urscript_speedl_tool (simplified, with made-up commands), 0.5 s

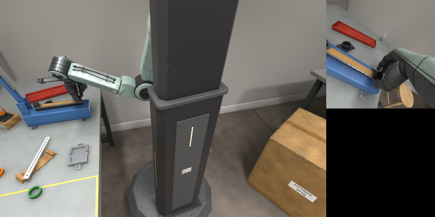R -437 589 791, 0 100 0, -17 0 99, 31, tips 20 31 149, 31 81 150, 8 81 150, -13 48 80. Base. Camera 1508, 0 65 76, 100 0 0

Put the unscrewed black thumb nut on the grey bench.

speedl(in_tool([0.001, 0.000, 0.001, 0.00, 0.00, -0.08]), a=5)
rq_move(212)
set_thumb([0.000, -0.001, 0.000])
set_index([0.000, -0.017, 0.000])
set_middle([0.000, -0.014, 0.000])
set_ring([0.000, 0.000, 0.000])
set_base([0.000, 0.000, 0.000])
